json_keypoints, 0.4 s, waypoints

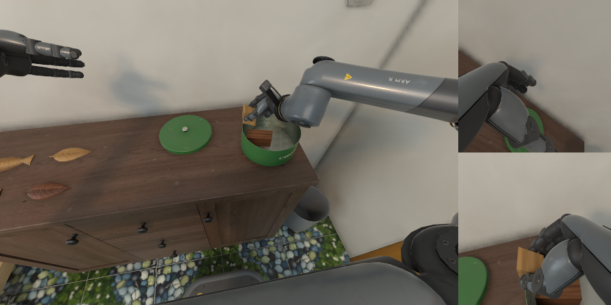R 567 -154 145, 34 57 -75, 86 -51 1, 28, tips 17 22 123, 25 67 125, 6 64 124, -14 42 57. L 556 236 351, 30 -88 -36, -81 -43 39, 96, tips 17 13 122, 29 -106 124, 6 -107 125, -18 -107 121. Camera 125 -13 520, 62 -10 -78, -16 -99 0
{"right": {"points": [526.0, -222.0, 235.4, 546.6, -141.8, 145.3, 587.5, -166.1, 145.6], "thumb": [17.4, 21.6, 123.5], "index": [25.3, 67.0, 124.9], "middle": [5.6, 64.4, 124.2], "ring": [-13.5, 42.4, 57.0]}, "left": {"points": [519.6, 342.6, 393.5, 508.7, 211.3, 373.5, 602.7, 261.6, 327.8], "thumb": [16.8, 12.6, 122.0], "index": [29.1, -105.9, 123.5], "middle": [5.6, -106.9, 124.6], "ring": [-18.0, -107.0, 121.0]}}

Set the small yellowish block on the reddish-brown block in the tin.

{"right": {"points": [524.3, -269.3, 227.6, 552.8, -194.0, 137.1, 580.4, -211.6, 137.1], "thumb": [21.2, 49.7, 115.3], "index": [24.4, 52.1, 120.5], "middle": [5.6, 52.0, 119.1], "ring": [-13.3, 41.6, 57.4]}, "left": {"points": [519.6, 342.7, 393.5, 508.8, 211.4, 373.3, 602.8, 261.8, 327.8]}}
